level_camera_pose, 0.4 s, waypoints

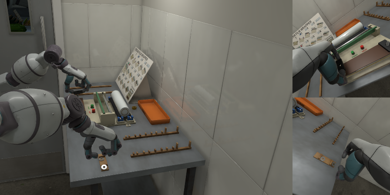R -134 606 828, 0 100 -1, 95 0 30, 19, tips 24 31 133, 25 86 135, 9 54 93. L -359 577 1385, 0 100 0, -95 0 -31, 27, tips 24 -25 135, 25 -90 135, 9 -55 79. Base. Camera 1476, 2 39 92, 100 -5 0
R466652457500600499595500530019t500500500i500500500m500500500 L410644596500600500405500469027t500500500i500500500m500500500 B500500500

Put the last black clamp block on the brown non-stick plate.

R466651457500600499595500530019 L410645596500600499405500470012t501485495i502512496
